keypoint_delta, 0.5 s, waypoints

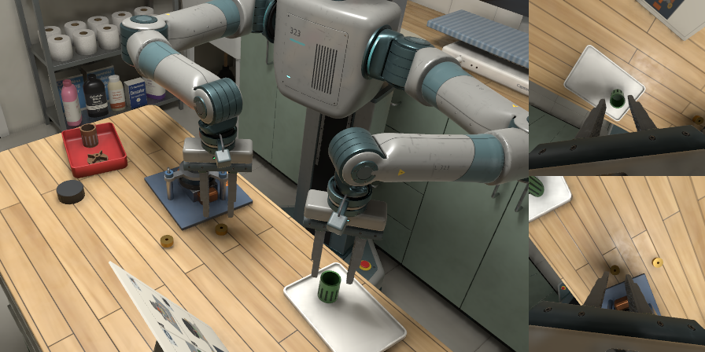R -57 716 794, 0 100 1, -100 0 -2, 39. L 162 701 622, 0 100 1, -98 0 20, 52. Camera 777, 3 62 79, 100 -5 0

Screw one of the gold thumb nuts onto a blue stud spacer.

R507547496499499499499499496 L500500500500500500500500500
